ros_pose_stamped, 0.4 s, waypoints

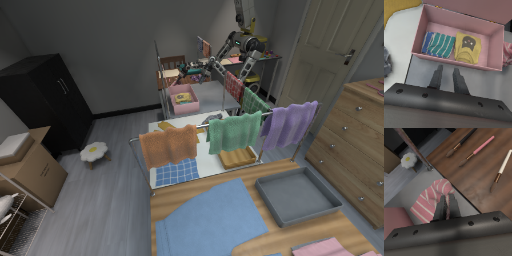R 654 -266 865, 55 -28 -79, -51 -86 -5, 9. L 495 135 990, 53 -1 -85, -1 -100 0, 26. Base. Camera 812 1452 1583, -12 -76 -64, -98 21 -6
right_pose: {position: {x: 0.6538, y: -0.2661, z: 0.8651}, orientation: {x: 0.909, y: -0.258, z: 0.320, w: 0.062}}
right_gripper: {position: 0.0086}
left_pose: {position: {x: 0.4946, y: 0.1345, z: 0.9898}, orientation: {x: 0.962, y: -0.005, z: 0.273, w: 0.001}}
left_gripper: {position: 0.0256}
base: {forward: 0.0000, left: 0.0000, turn_left: 0.000}

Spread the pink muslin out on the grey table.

right_pose: {position: {x: 0.6525, y: -0.2651, z: 0.8697}, orientation: {x: 0.911, y: -0.253, z: 0.321, w: 0.060}}
right_gripper: {position: 0.0062}
left_pose: {position: {x: 0.4948, y: 0.1346, z: 0.9896}, orientation: {x: 0.962, y: -0.005, z: 0.273, w: 0.001}}
base: {forward: -0.0002, left: 0.0000, turn_left: 0.000}
